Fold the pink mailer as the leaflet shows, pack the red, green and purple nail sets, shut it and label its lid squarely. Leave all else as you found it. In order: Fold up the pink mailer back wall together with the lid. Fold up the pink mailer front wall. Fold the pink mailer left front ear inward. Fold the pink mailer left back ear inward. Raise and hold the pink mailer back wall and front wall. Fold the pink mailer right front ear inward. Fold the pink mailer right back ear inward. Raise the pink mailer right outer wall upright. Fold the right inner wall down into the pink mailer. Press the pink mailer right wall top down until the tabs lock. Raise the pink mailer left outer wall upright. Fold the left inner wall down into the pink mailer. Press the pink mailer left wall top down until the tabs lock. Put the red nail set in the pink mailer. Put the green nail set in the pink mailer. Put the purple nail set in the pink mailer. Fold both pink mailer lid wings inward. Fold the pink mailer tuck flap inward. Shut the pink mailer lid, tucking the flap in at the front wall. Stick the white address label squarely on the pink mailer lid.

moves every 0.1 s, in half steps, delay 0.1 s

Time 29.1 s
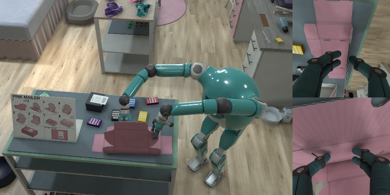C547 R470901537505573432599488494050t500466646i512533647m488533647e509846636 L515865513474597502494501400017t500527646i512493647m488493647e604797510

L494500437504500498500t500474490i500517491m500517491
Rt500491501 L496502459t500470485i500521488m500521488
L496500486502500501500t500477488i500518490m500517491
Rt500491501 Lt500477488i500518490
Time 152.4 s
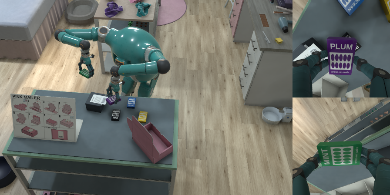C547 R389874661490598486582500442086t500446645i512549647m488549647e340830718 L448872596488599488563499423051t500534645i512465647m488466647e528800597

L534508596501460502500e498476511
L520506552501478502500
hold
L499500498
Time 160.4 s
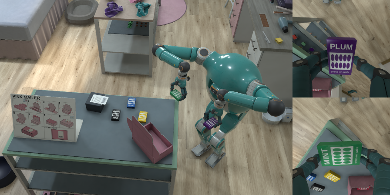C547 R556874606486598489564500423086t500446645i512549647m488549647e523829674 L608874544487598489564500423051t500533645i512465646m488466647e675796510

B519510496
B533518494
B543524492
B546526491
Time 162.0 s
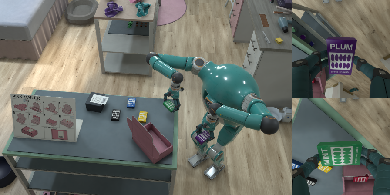C547 R543874580486598489561500421086t500446645i512549647m488549647e513829649 L592874517486598489561500421051t500533645i512465646m488466647e658796480

hold
R479500454501500498500
R460500410
R453502389502500497500
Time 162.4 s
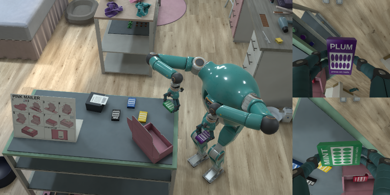C547 R541874577487599489561500421086t500446645i512549647m488549647e513830646 L592873517486598489561500421051t500533645i512465646m488466647e658796480

R453502389
R452502391501500498500
R452502391
R453500389500500500500
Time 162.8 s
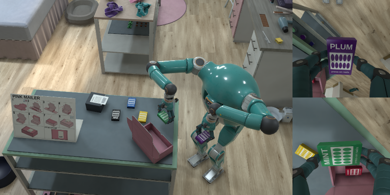C547 R531874553489599492561500420086t500446645i512549647m488549647e514833627 L592874517486598489561500421051t500533645i512465646m488466647e658796480

R454504392500500497500e530494410
R455526403e531502423
R458544423
R474536455499502502500
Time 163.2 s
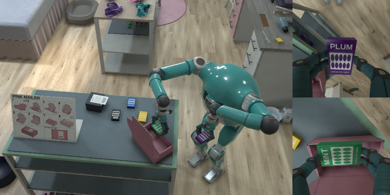C547 R521877531491599493561500420086t500446645i512549647m488549647e520833608 L592874517486598489561500421051t500533645i512465646m488466647e658796480

R489512484
R498500499499500502500
hold
hold
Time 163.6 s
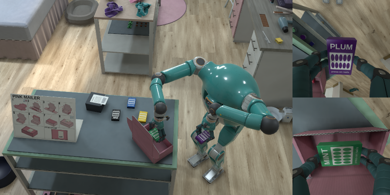C547 R518881525490599493560500420086t500446645i512549647m488549647e522835603 L592874517486598489561500421051t500533645i512465646m488466647e658796480

hold
R489530492
R481560485
R487578490
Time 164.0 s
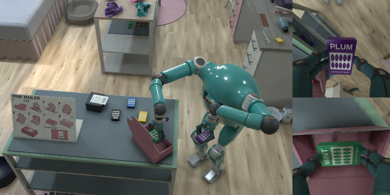C547 R516886524490599493560500420086t500446645i512549647m488549647e522836603 L592874517486598489561500421051t500533645i512465646m488466647e658796480

R495572496
R500554500
R500532500
R500514500
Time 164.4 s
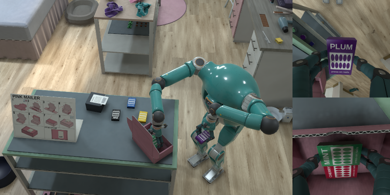C547 R515899523490599493560500420086t500446645i512549647m488549647e523844602 L592874517486598489561500421051t500533645i512465646m488466647e658796480

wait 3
Rt500508501i500494500m500493500
R500498500t500503500i500498500m500498500
R500496500t500499500i500501500m500501500
Rt500498500i500502500m500502500
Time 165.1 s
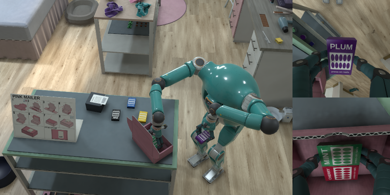C547 R515900523490599493560500420087t500445645i512550647m488549646e523845602 L592874517486598489561500421051t500533645i512465646m488466647e658796480

R500496500t500497500i500503500m500503500
R500488500t500496500i500504500m500504500 L492500501
R503450502t500495500i500507500m500508500 L453500502
R505410506t500497500e496448505 L412500506501500498500
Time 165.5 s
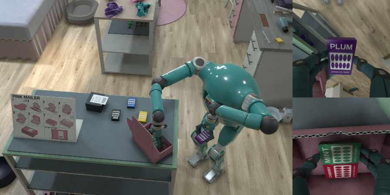C547 R515898524490599493560500420095t500441645i512553647m488553647e523844602 L590874517486598489561500421051t500533645i512465646m488466647e657796480

R500392513498500499500t500499500e494440511 L391502508
R492402524495498496500t500501500i500502500e489452524 L388502508501500498500
R467432550486496489500e468480569 L391502508
R442464576476496485500e455504609 L391500508502502501500
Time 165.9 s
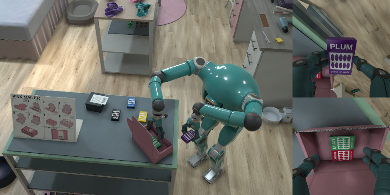C547 R515876527492599489561496421101t500440645i512558647m488559647e521834605 L567874518488599490561499421051t500533645i512465646m488466647e638796485

R428486591473496482500e458522629 L388502508501502498500
R428486591470496483500e470520628 L387500507
R430492590472494481500 L392504506501500498500
R428486588470494483500 L391500505
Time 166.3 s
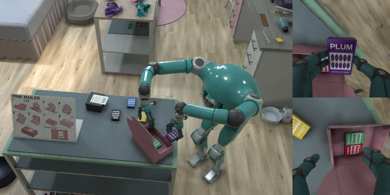C547 R500872546505595469561472426101t500440645i512558647m488559647e513836631 L543875520490599491560499420051t500533645i512465646m488466647e618800493

R429488587472496484500 L391502505
R434490583475496483500 L394504505500500500500
R457494553483496490500 L406524499
L420544492
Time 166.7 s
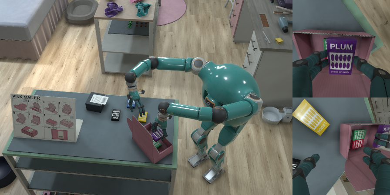C547 R486869564518586452559451436101t500440645i512558647m488559647e513840652 L520876522491599493560499420051t500533645i512465646m488466647e600810507

R500500500 L452536491
hold
L498498496
hold
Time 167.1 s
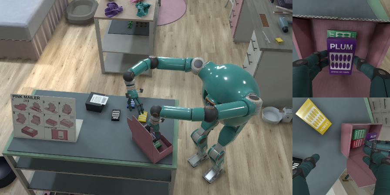C547 R485869564518585451559450437101t500440645i512558647m488559647e513841654 L512882521490599492560500420051t500533645i512465646m488466647e592820517

L500504497
L497538498e497512500
L495574496
L497574500
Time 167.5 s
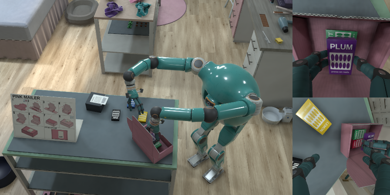C547 R485869565518585451559451436101t500440645i512558647m488559647e513841654 L511887521490599492560499420051t500533645i512465646m488466647e591821517

L498546499
L500520500
hold
L500502500
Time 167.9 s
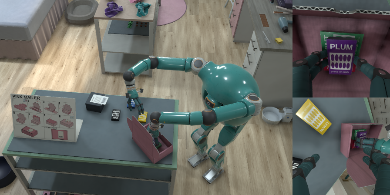C547 R485869565518585451559451436101t500440645i512558647m488559647e513841654 L511896520490599492560500420051t500533645i512465646m488466647e591827517

hold
L500502500501500498500t500493499m500507499
L500500500t500497500i500502500m500502500
Lt500501500i500499500m500499500
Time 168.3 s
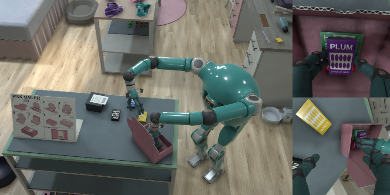C547 R485869565518585451559451436101t500440645i512558647m488559647e513841654 L511896520490599493560500420051t500534645i512465646m488466647e590827517

L500498500t500502500i500498500m500498500
Lt500503500i500496500m500497500
L500496500t500504500i500496500m500496500
L500492500t500508500i500494500m500494500
L503464502i500496500
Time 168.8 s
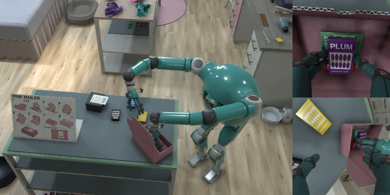C547 R485869564518585451559451436101t500440645i512558647m488559647e513841654 L511895520491599493560500420059t500538646i512461646m488462647e590827517

L506434505
L506414505e513448502
L506414505
L505444504
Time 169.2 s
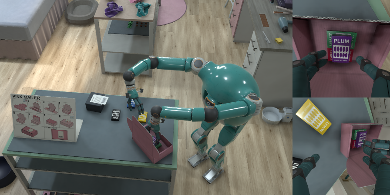C547 R485869564518585451559451437101t500440645i512558647m488559647e513841654 L512881521490599493560500420068t500543646i512458646m488458647e592820517

L502482501
L500498500
hold
R500498497502498501500t500504500i500497500m500496500 L501496498499502502500t500497500i500503501m500503500
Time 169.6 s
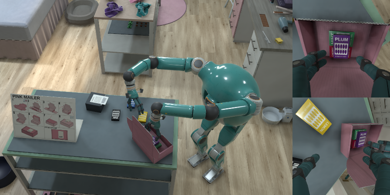C547 R485869564518585451559451436101t500440645i512558647m488559647e513841654 L513876522491599493560500420068t500544646i512458646m488458647e593816517

R495488486502482511500t500513500i500489500m500488500 L512476487496522505500t500488500i500512501m500512500
R488476473499462524500i500488500m500488500 L528450473492544507500t500488500i500512500
R487470465500452530500i500488500m500488500 L536438462490554510500t500488500i500512500m500512500
R487470465501452531500t500504500i500488500m500488500e499470442 L536438462490556510500t500496499i500503499m500503499e559454442
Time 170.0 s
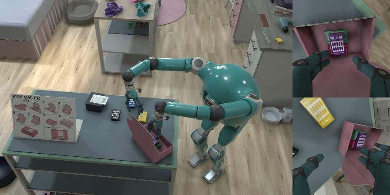C547 R483866561517587454575458449080t500451645i512548647m488548647e512840648 L516869518485599491541498409048t500533646i512468647m488468647e597811511

R484472465500452533500t500503500i500488500m500488500 L532442461490556510500t500487497i500510498m500510498e557460451
R483470467500452533500t500505500i500488500m500488500 L527446458491556508500t500498500i500502500m500502500
R485472466500452533500t500508500i500488500m500488500 L519454452491556508500t500487497i500510498m500510498
R484468465499450532500t500509500i500489500m500489500 L512460444490556510500t500502502i500500501m500500501
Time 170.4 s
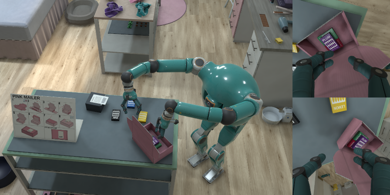C547 R480860553512591460596479481062t500456645i512535647m488535647e512834635 L522856509474596493500493400033t500525644i512475646m488474646e610803499

R485472466500450530500t500512500i500495500m500495500 L503472440488556509500
R485472466500452533500t500512500i500496500m500496500 L497476435488556509500t500506502
R485472466500452533500t500502500i500497500 L489482429488556509500e510518483
R485470466500450533500t500510498i500489498m500489498 L487488425490556510500i500499500e498520489
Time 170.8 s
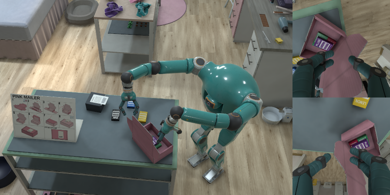C547 R476853546504593463598503518041t500469645i512527647m488527647e515828624 L523850495466594499460485410034t500526646i512475647m488475647e616805492

R485470466500450533500t500502500i500499500m500499500 L484490425490558510500e487524498
R484474468500454530500t500512497i500493498m500493498 L484490425488554509500
R490480480498470519500t500501501i500504501m500504501 L488492453492536507500
hold
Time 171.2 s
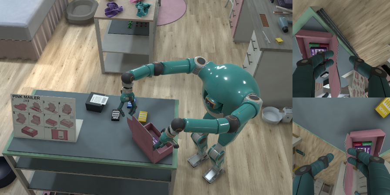C547 R473847539497593464584523550028t500476644i512521646m488521646e519821614 L519847480461592508430476433035t500527646i512475647m488475647e614810492

hold
R500500500 L500498500
Rt500499500i500501500
R501502498t500503500i500496500m500496500 L500502500t500496500i500503500m500504500
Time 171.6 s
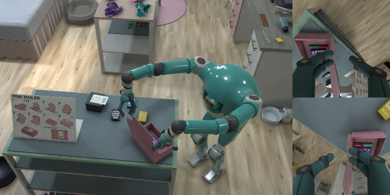C547 R473847539496593463582524552034t500474646i512525647m488525647e519821614 L519847479461592508428475435035t500527646i512475647m488475647e612811492

R509516502504498498500t500505500i500494500m500495500 L502516511501502496500t500494500i500505500m500505500
R516532502508496493500m500495500 L503532520502506491500m500505500
R515542496506496492500t500505500i500494500m500495500 L500542520503506490500t500494500i500505500m500506500
R509544492505498494500t500505500i500494500m500495500 L495544514t500494500i500505500m500505500
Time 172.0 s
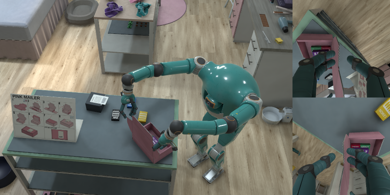C547 R475852539500594467582519554025t500478645i512520647m488520647e519823613 L519852482465593510425478437025t500521646i512479647m488479647e612813492

R507544490504498495500t500505500i500494500m500495500 L493546510501500496500t500494500i500505500m500506500
R507542490504498495500t500505500i500494500m500495500 L493544510502502497500t500494500i500505500m500506500
R505528494t500505500i500494500m500495500 L495530506t500494500i500505500m500506500
Rt500505500i500494500m500495500 Lt500494500i500505500m500506500
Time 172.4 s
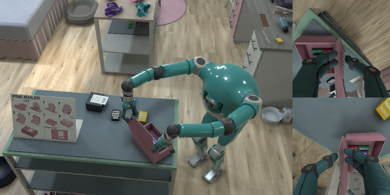C547 R477861537504595469582515556013t500484645i512513647m488515647e519827611 L518862484468594512424482438012t500514646i512484647m488486647e609817493

Rt500505500i500494500m500495500 Lt500494500i500505500m500506500
Rt500505500i500494500m500495500 Lt500494500i500505500m500506500
Rt500505500i500495499m500494500 Lt500499500i500505500m500506500
Rt500501500i500499499m500494500 Li500505500m500501499
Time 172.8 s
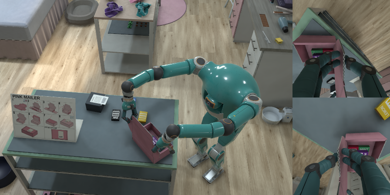C547 R477861537504595469582515556002t500490646i512508648m488509647e519828611 L518862484468594512424482438001t500509646i512490647m488491648e609818493

Rt500510496i500491496m500493497 Lt500493497i500503498m500505497
Rt500521488i500482491m500486492 Lt500480490i500511494m500513493
Rt500530480i500475486m500478487 Lt500471482i500518490m500521489
Lt500469479i500522488m500524487
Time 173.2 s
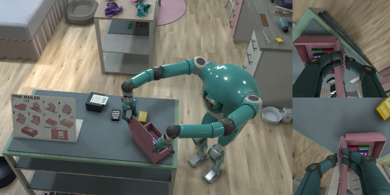C547 R477861537504595469582515556000t500492645i512506647m488507646e519828611 L518862484468594512424482438000t500507646i512492646m488493647e609818493

Ri500475487m500478488 Lt500470480m500525487
Rt500528482 Lt500471481
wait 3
L501500498
hold
hold
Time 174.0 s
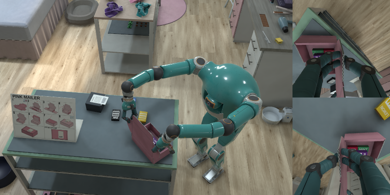C547 R477861537504595469582515556000t500492645i512506647m488506646e519828611 L518862484468594512424482438000t500507645i512492646m488493646e609818493

R508500506502522494500 L508500506505476494500
R518502513503546490500e485508536 L516502515510454487500e510482493
R522502514499554492500e479510554 L517502520509446492500e524476488
R523504513495554496500 L516502522507446500500e534476478
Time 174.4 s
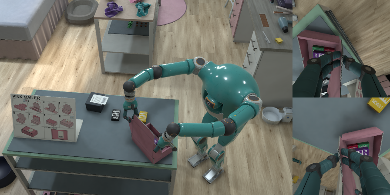C547 R479862539501595470592510537000t500492645i512505647m488507646e518829614 L520862486470595510438488422000t500506645i512493646m488493647e611816492

R526506509491556498500 L514504521505446506500e535476477
R524504505490556500500 L513502522503444510500
R524506505489554502500 L510504523503444510500
R525506504489556502500 L509504524503444512500
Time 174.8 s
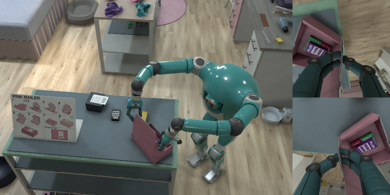C547 R484862540488593466599512496000t500492645i512505647m488507646e514832626 L523863490464593498475488404000t500506645i512493646m488493647e619811487

R524506501487556500500 L506504525503444512500
R523508500486554499500 L503504525505444514500e502472511
R522508497486554499500 L502506524505446514500e498472516
R522508494484554498500 L501506526506446515500
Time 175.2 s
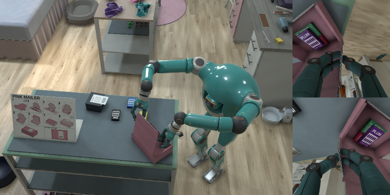C547 R488863541472589464589510456000t500492645i512505647m488507646e513833632 L525864494458589483517490402000t500507645i512493646m488493647e622806487

R520508493484554498500 L499504524508446513500
R519508492484554498500 L496504522509446514500
R517508490485554496500 L496506522508446516500
R516508489485548496500 L494506521506450515500
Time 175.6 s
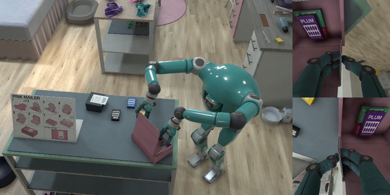C547 R492864540459585467564502424000t500492645i512505647m488507646e513835631 L525865498458586470555499417000t500507645i512493646m488493646e620802491

R510506493490530497500 L494504515506468509500e481490521
R504504495496512499500 L497502508
hold
hold
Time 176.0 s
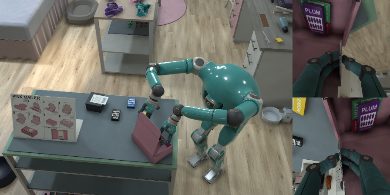C547 R494864539454584470549495413000t500492645i512505647m488506646e513836628 L525866500459584464570504429000t500507645i512492646m488494646e617800494

R511516506492498514500 L509512512489500512500
R521528516481500528500 L520524520478500526500
R525536519476500532500 L525532524476500532500
R521538516475500533500 L521534521476502532500
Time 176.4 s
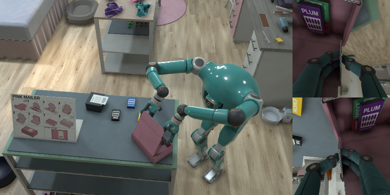C547 R497867542444574463549494413000t500492645i512505647m488506646e513839633 L528869502449574456570506429000t500507645i512492646m488494647e619799494

R518540513476500535500 L520538520475502533500
R514542511477498533500 L517540518476500532500
R508536509483496530500 L513534512476504525500
R505528506492492527500 L510526507478508516500
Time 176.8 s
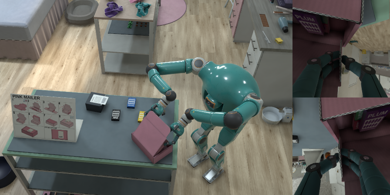C547 R501874545429550450552490415000t500492645i512505647m488506646e512848641 L532875505433550445567509427000t500506645i512492646m488494646e616804493

R499518504504488521500 L506516502480514503500e490506507
R495508504512484514500 L504506498483516492500
R494502501511490508500 L500502497489510492500
hold
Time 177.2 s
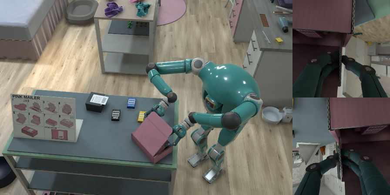C547 R502876546428542445561500421000t500492645i512505647m488506646e513851646 L534878505427542446560500420000t500506645i512492646m488494646e614806493

R497502498
Re500492500 Li500523488
hold
L497500500
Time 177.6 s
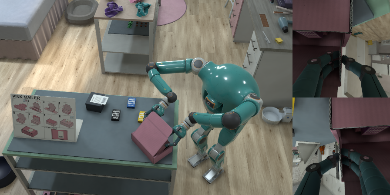C547 R501876546428542445561501421000t500492645i512505647m488506646e513849646 L534877505427542446560499420000t500506645i512492646m488494646e615805494

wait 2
L499500502t500478488i500518491m500518491
L500498503500502500500t500492496i500506497m500507497
L500498503502504501500t500501500i500499500m500499500
L502498504503506502500t500502500i500498500m500498500
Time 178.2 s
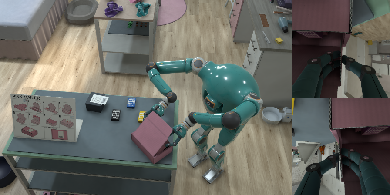C547 R501877546428542445561501421000t500492645i512505647m488506646e513849646 L534878505427542446559499419000t500507645i512492647m488493647e615805494

L503496502505508504500t500502500i500497500m500497500
L506496502506512505500t500502499i500495500m500496500
L508494503510516507500t500511499i500488500m500488500
L512492507513520510500t500521498i500481500m500481500
